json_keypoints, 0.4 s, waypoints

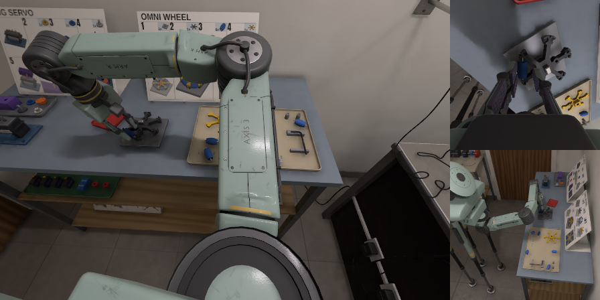R 569 396 70, 21 -8 -97, 92 -32 22, 29. Base. Camera 230 16 489, 60 13 -79, 21 -98 0
{"arm": {"points": [543.5, 405.7, 186.9, 546.2, 403.9, 64.5, 591.2, 388.3, 75.5]}, "base": [0.0, 0.0, 0.000]}

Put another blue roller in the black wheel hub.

{"arm": {"points": [620.0, 263.8, 216.7, 622.9, 275.8, 94.5, 661.1, 241.3, 103.2]}, "base": [0.0, 0.1, 0.000]}
